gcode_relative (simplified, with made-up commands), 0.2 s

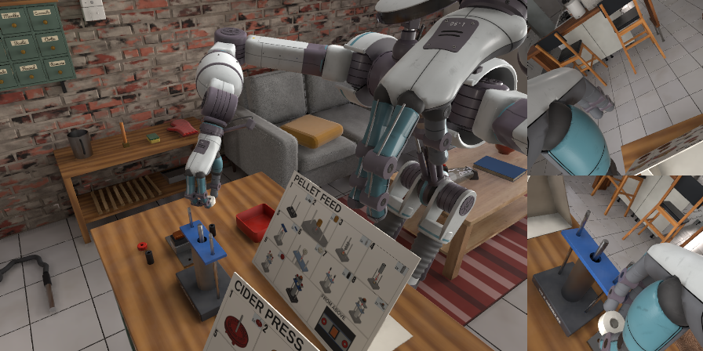R 712 -74 215, 0 1 -100, 85 52 1, 27, tips 21 31 153, 34 78 155, 9 79 154. L 679 524 576, 0 0 -100, -98 -19 0, 119, tips 21 14 152, 30 -130 154, 6 -130 154. Base. Camera 989 773 793, -40 -76 -51, -87 48 -3

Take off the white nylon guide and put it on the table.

T1 G91 G1 X-3.8 Y-36.6 Z-25.7 A-0.1 B0.2 C-6.8 S11.9
